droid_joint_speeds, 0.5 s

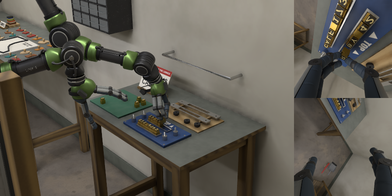R joints 2 -31 135 0 -102 0, 361 -231 229, 67 -2 -74, 74 -2 67, 126, tips 0 -75 146, 12 74 147, -12 74 147. L joints -22 17 62 -26 -59 -86, 593 18 67, 13 -37 -92, 57 79 -23, 6, tips 0 12 145, 12 -13 147, -12 -9 145. Torso joints 825. Base. Camera 348 -1615 888, 10 91 -41, 99 -13 -4

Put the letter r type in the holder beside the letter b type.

[0.00, 0.00, 0.00, 0.00, 0.00, 0.00, 0.00, 0.000, 0.000, 0.000, 0.000, 0.000, 0.000, 0.000, 0.000, 0.000, 0.00, 0.03, -0.11, -0.02, 0.08, 0.03, 1.00, 0.000, 0.000, 0.000, 0.000, 0.000, 0.000, 0.000, 0.000, 0.000, 0.000, 0.000, 0.000, 0.000]
